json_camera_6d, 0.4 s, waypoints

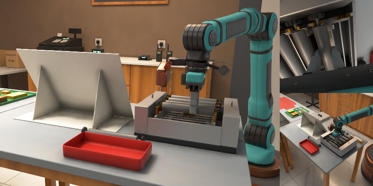R 173 51 809, -3 98 22, -33 20 -92, 27. Camera 296, 3 -98 -21
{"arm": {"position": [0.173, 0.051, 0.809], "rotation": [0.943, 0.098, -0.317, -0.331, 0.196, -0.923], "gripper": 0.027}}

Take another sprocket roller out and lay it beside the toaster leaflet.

{"arm": {"position": [0.159, -0.014, 0.813], "rotation": [0.943, 0.099, -0.317, -0.331, 0.195, -0.923], "gripper": 0.000}}
